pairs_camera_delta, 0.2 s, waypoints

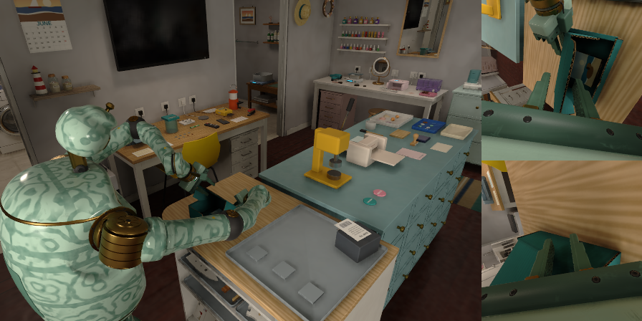R -13 211 1358, -41 34 84, 57 82 -5, 26. L -129 110 1212, 50 48 72, -55 82 -15, 36. Base. Camera 844, -3 -90 -44

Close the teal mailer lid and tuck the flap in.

R: position x=+0 y=+0 z=+0 | L: position x=+0 y=+0 z=+0 rotation rx=+0.0 ry=+0.1 rz=-0.1 grip=-36 | base forward=+0 left=+0 turn_left=+0.0
